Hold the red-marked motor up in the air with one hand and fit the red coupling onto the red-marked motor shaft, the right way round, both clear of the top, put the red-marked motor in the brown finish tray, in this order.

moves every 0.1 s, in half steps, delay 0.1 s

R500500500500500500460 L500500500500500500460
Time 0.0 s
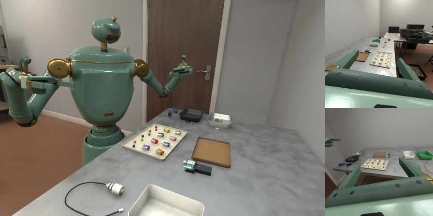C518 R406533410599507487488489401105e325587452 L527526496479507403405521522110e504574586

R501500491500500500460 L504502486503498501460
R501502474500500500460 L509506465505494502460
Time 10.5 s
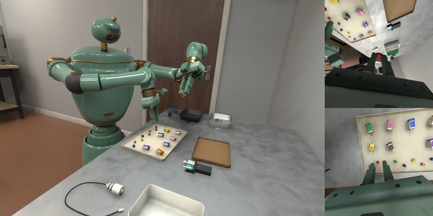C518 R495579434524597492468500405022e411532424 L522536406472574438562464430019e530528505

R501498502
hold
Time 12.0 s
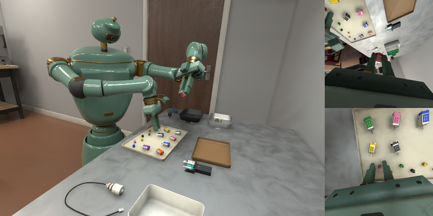C518 R497588436524597492468500405009e412537427 L522536407472574438562464430019e530528505

hold
R500494500
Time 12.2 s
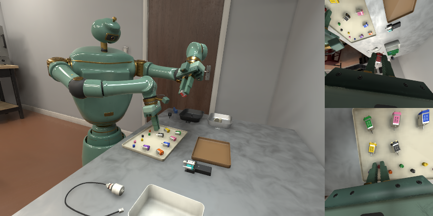C518 R497588436524597492468500405009e412537427 L522536407472574438562464430019e530528505

R496476501
R494456502501502497500
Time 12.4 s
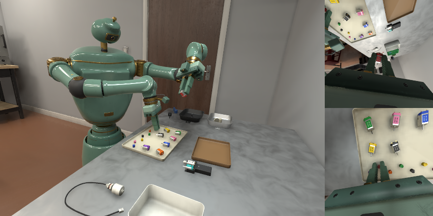C518 R497584436525597492468500405009e412536426 L522536406472574438562464430019e530528505

R495434493505510490500
R500420483509516484500
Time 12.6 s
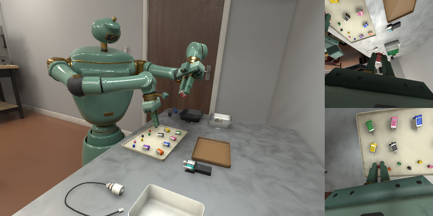C518 R497579435527596492465503406009e411533424 L522536407472574438562464430019e530528505

R508420474512520481500
R512426468514522478500
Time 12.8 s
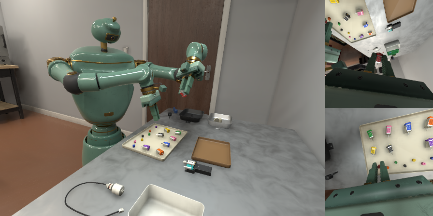C518 R497570432534594495459510409009e409531422 L522536407472574438561464430019e530528505

R515428465513522476500
R516430462513520476500
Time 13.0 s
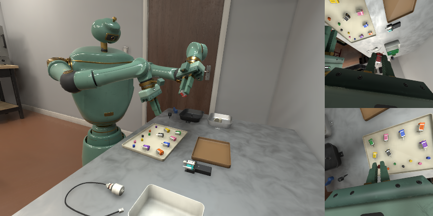C518 R499562428541591497452519414009e407529420 L522536407472574438562464430019e530528505

R516432461513520476500
R518434460513522476500
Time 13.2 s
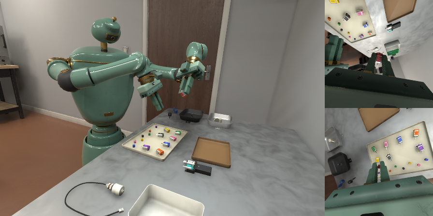C518 R502553423551586498447530421009e406528419 L522536407472574438562464430019e530528505

R518432460513522476500
R518432462511522477500
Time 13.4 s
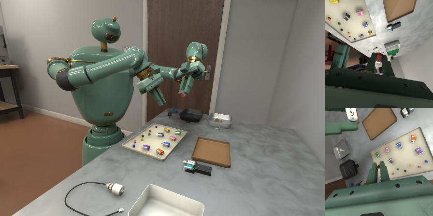C518 R504547419556583499444536426009e405527419 L522536406472574438562464430019e530528505

R518432462511522477500
R520434461511522477500
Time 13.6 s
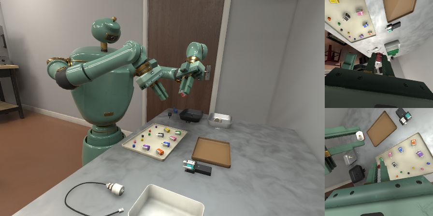C518 R506540415562578497441545432009e405526419 L522536407472574438562464430019e530528505

R522436460511522477500
R525444462511520477500
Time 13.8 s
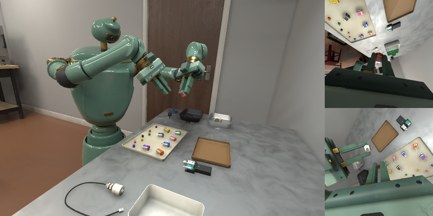C518 R509533411568573496440553440009e406524419 L522536406472574438562464430019e530528505

R525468474507512485500
R522494490502506493500
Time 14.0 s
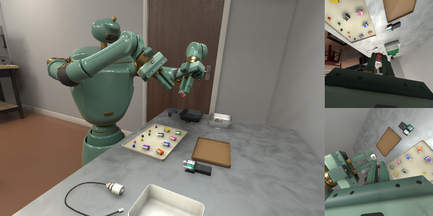C518 R512529407573568495441559445009e407523421 L522536406472574438562464430019e530528505

R512502498
R503500501499502498500
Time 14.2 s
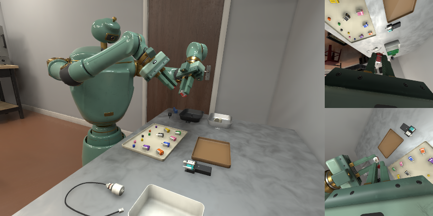C518 R513529407573568494440559446009e408523421 L522536407472574438562464430019e530528505

hold
hold
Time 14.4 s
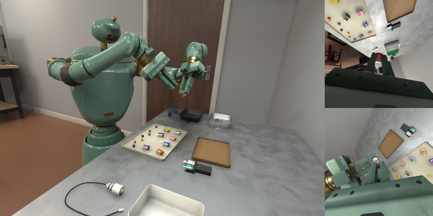C518 R513529407573568493441559446009e408524421 L522536406472574438561464430019e530528505

R506498498
R513496495502498499500
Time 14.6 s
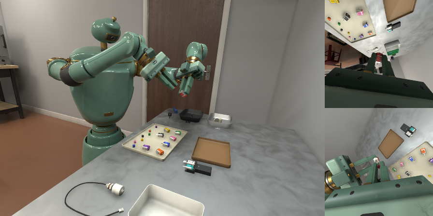C518 R514529407573568494441559446009e409523422 L522536406472574438562464430019e530528505

R517494494501498497500
R519494493501500497500
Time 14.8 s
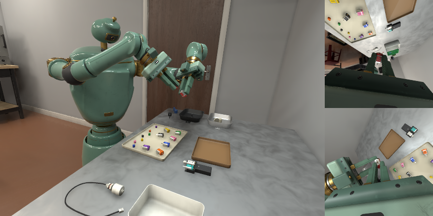C518 R516529406574567495441560446009e411522423 L522536407472574438562464430019e530528505

R514498497
R506502500
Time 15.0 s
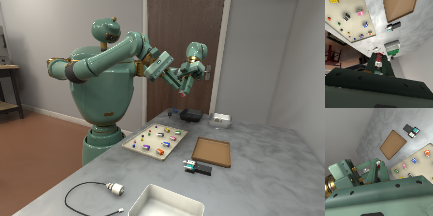C518 R518529406574567495442561446009e413521425 L522536407472574438562464430019e530528505

R503500501499500498500
hold
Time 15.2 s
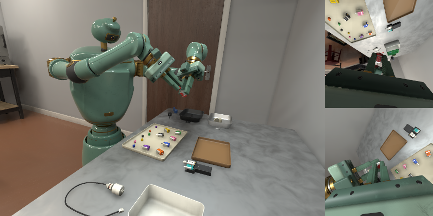C518 R518529406574567495442561446009e413521425 L522536407472574438562464430019e530528505

hold
hold
R498500501
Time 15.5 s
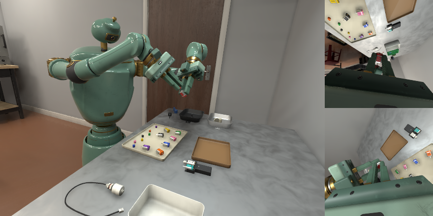C518 R518529406575566495442561446009e413521425 L522536407472574438562464430019e530528505

R500502500
R503504501
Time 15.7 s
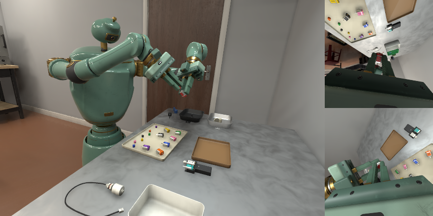C518 R518529406575567495442561446009e413521425 L522536406473574438562464430019e530528505

R505506502
R505508502
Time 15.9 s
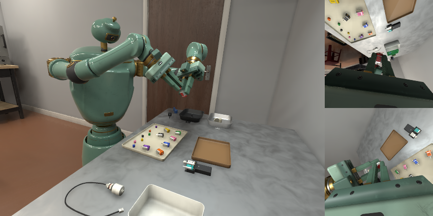C518 R519530406575566495442561446009e413521425 L522536407473574438562464430019e530528505

R508510504
R508512504
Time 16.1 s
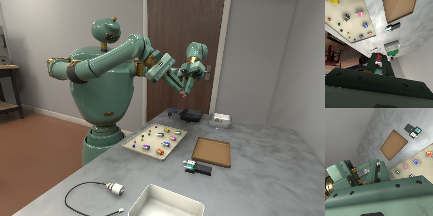C518 R519530406575566495442561446009e413522426 L522537407473574438562464430019e530528505

R508512504
R508512504
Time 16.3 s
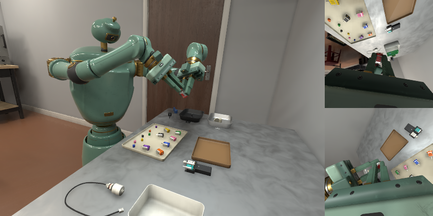C518 R520531406575566495442561446009e414522426 L522537407473574439562464430019e530528505

R508510504
R508508504
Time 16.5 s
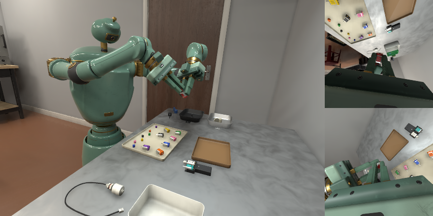C518 R520531406575566495442561446009e414522426 L522537407473574439562464430019e530528505

R508510504
hold
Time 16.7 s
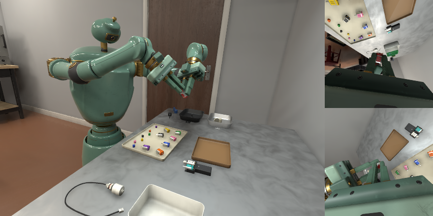C518 R520532406575566495442561446009e414522427 L523537407474574439562464430019e530528505

R498498501 L498498501500500500500
hold
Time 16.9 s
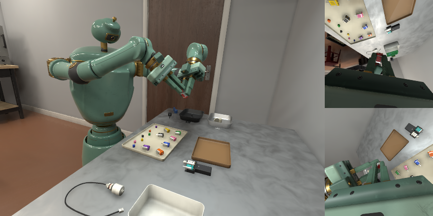C518 R520531406575566495442561446009e414522426 L523537407474574439562464430019e530528505

R499500503
hold
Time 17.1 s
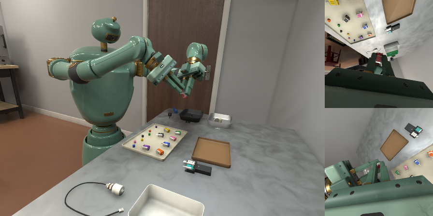C518 R520532406575566495442561446009e414522426 L523537407474574439562464430019e530528505

hold
hold
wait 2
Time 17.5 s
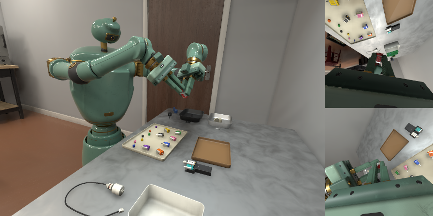C518 R520531406575566495442561446009e414522426 L522537407473574439562464430019e530528505

R496496501
hold
R496496501
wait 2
R496496501500500500510
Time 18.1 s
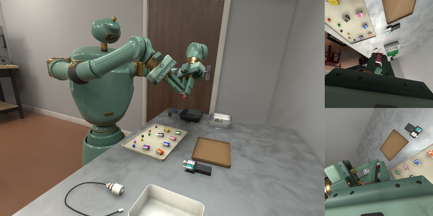C518 R520531406575566495442561446009e414522426 L522537407473574439562464430019e530528505

R496496501500500500509
L503500501
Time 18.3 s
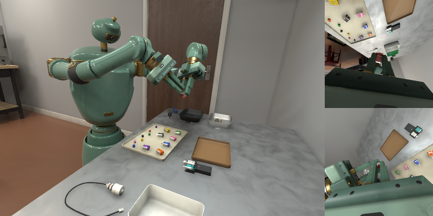C518 R520531406575566495442561446018e414522426 L523537407474574439562464430019e530528505

hold
R496496501
R490488501
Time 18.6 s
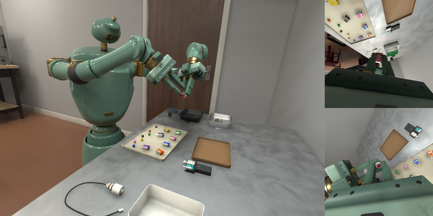C518 R520531406575566495442561446018e413522426 L523537407474574439562464430019e530528505

R478478499 L503506501499502498500
R465466497 L513518502500508494500
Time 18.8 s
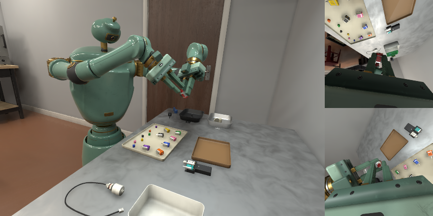C518 R518530406575566495442561446018e412522424 L523537407474574439562464430019e530528505

R454460495 L520526502502516489500
R448460491 L521526499502522482500
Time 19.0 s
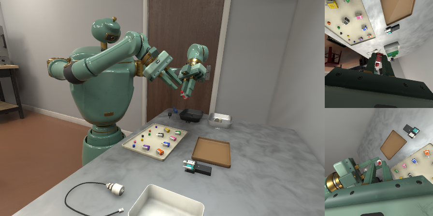C518 R513525405575566495442561446018e408521421 L526541407473576441556462426019e529528505

R445462489 L519526500503526478500
R447466487 L519524500503528478500
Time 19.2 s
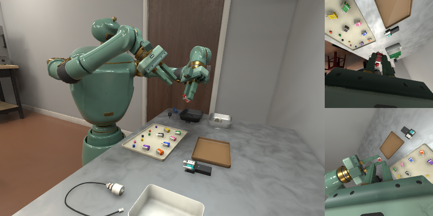C518 R508522404575566495442561446018e403520418 L527543407473578444548460422019e529526504

R456474488 L519524500503528478500
R470484492 L519524500503526478500
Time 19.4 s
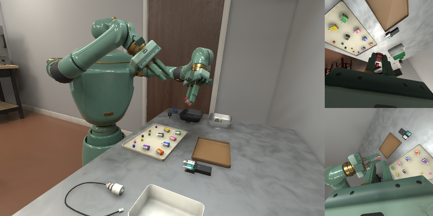C518 R503518402575566495442561446018e399519415 L530546407474581448535458417019e528525502

R482490498 L520526502505526477500
R492494501 L520526502505528477500
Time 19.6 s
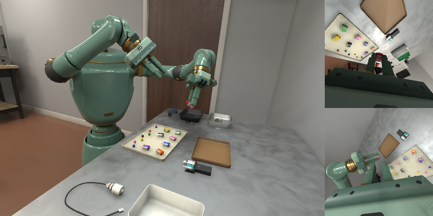C518 R500517401575566495442561446018e398519414 L532549407476584452523457413019e526523500

L517524500503528480500
L519524500503528480500
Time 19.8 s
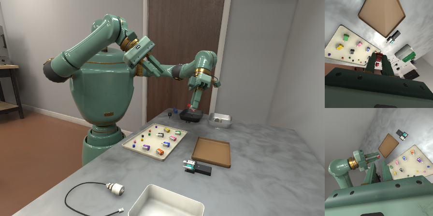C518 R499517401575566495442561446018e398519414 L534552407478587456509457410019e525522497

L519524500503528478500
L517524500502528476500
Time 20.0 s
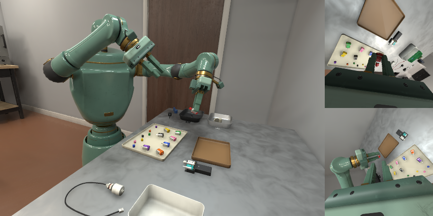C518 R499517401575566495442561446018e398519414 L536555407480589460496458409019e523521495

L519526500503528478500
L519526500503528478500
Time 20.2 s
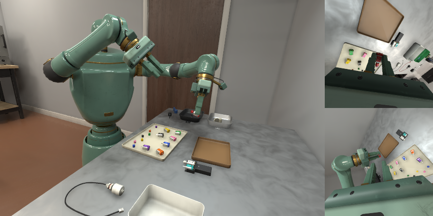C518 R499517401575566495442561446018e398519414 L538558407483591463482461410019e521520493

L516526498503526478500
L516526498503526478500
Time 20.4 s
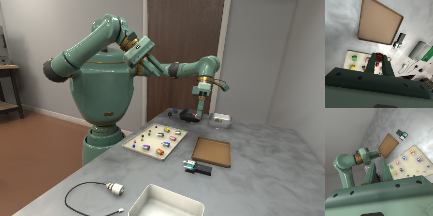C518 R499517401575566495442561446018e398519414 L540561407487593466470464412019e519520491

L517526500503528478500
L517526500503528478500
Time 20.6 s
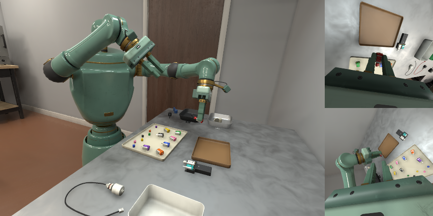C518 R499517401575566495442561446018e398519414 L543565406492595469455469416019e517520489

L516526498503528478500
L514526497503528478500
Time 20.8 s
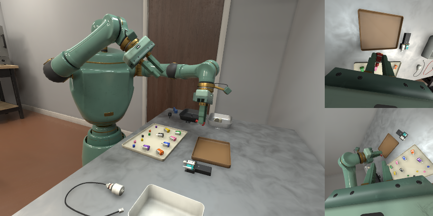C518 R500517401575566495442561446018e398519414 L545568406497596472443475422019e516521487

L515528499503526478500
L515528499503528478500
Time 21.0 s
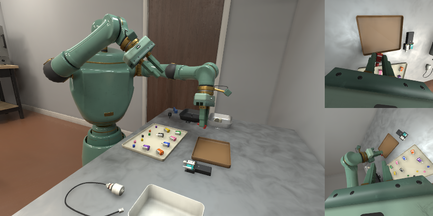C518 R499517401575566495442561446018e398519414 L546571406502596473434481428019e515522487

L514528497503528478500
L511530496503526480500
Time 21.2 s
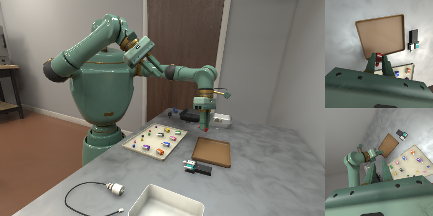C518 R500517401575566495442561446018e398519414 L548574406506596474427486433019e514524486

L511536496503524480500
L511544494502522482500
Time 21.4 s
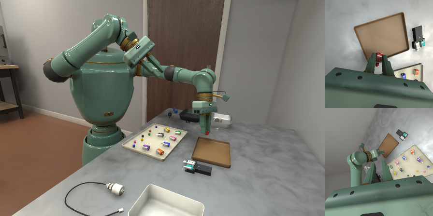C518 R499517401575566495442561446018e398519414 L549577406511596475420493441019e513525485

L508542493500514489500
L504532494
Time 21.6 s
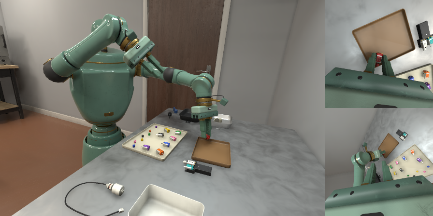C518 R500517401575567495442561446018e398519414 L550583405514596475415499448019e511528484

L501520497
hold
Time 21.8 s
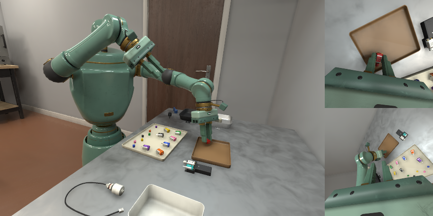C518 R499517401575566495442561446018e398519414 L551586404515596475415500448019e509529482

L500500500
hold
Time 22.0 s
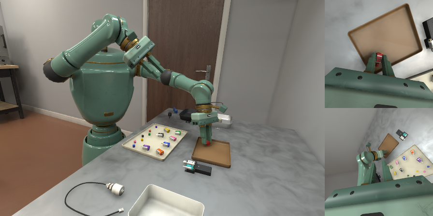C518 R499517401575566495442561446018e398519414 L551586404515596475415500448019e509529482

hold
hold
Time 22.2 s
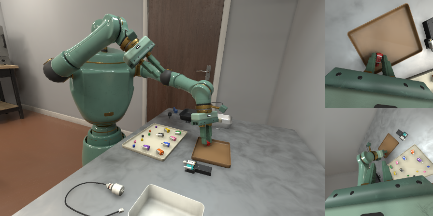C518 R499517401575566495442561446018e398519414 L551586404515596475415500448019e508529482

hold
L501502502
L501504502
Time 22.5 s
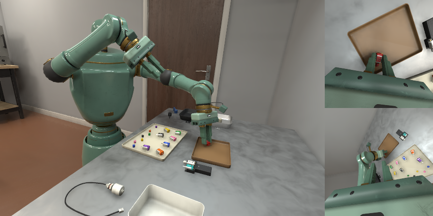C518 R499517401575566495442561446018e398519414 L551587404515596475415500448019e508529482

L498506501
L498504501
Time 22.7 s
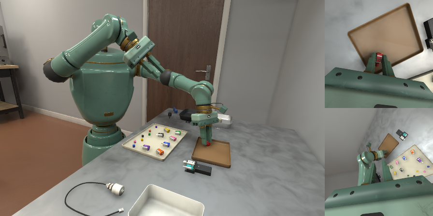C518 R499517401575566495442561446018e398519414 L551587404515596475415500448019e508530482

L498498501
hold
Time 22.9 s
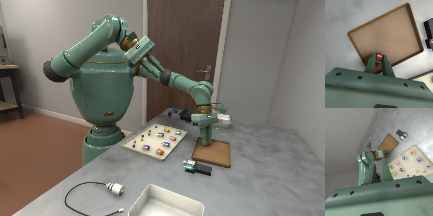C518 R499517401575566495442561446018e398519414 L551587404515596475415499448019e508529481

hold
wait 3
L499498503500500500516
